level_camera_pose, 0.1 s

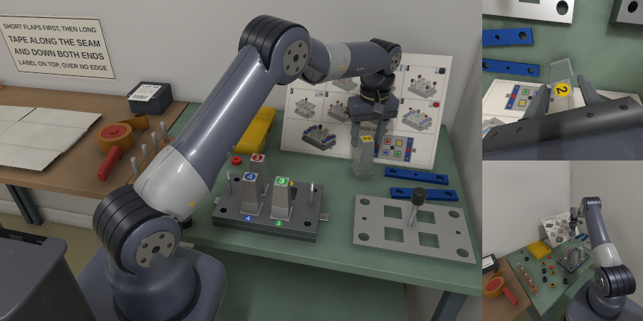R 291 571 814, 0 100 0, -99 0 -12, 52. Base. Camera 681, -3 61 80, 100 5 0
R573643453500600500401500488052 B500500500

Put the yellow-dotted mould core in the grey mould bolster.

R573647453
